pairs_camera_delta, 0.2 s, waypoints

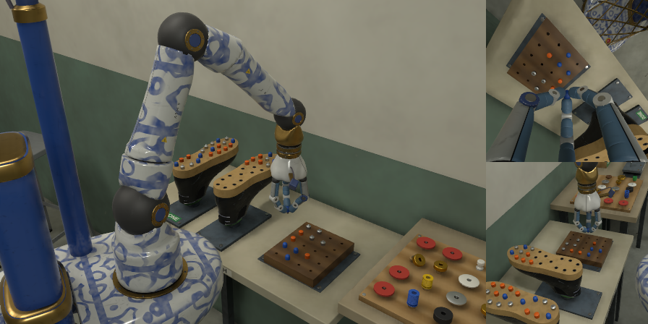R 113 112 1283, 2 89 46, -89 -19 41, 7, tips 0 -12 146, 10 6 146, -11 6 146. Base. Camera 862, -2 -88 -47

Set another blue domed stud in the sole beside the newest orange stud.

position x=-32 y=-74 z=+55 rotation rx=+0.0 ry=+0.0 rz=-0.1 grip=-7 thumb thumb_x=+0 thumb_y=+8 thumb_z=-4 index index_x=-11 index_y=-6 index_z=-6 middle middle_x=+11 middle_y=-6 middle_z=-6 | base forward=+0 left=+0 turn_left=+0.0
